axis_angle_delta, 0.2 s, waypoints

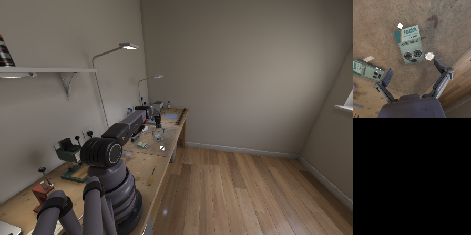R 413 465 59, 0 0 -100, 100 -1 0, 92. Camera 31 -422 605, 51 78 -37, 84 -55 0

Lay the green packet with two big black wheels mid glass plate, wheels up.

position: -0.5 -0.8 4.0; rotation: 0.26 0.71 0.66 0.2
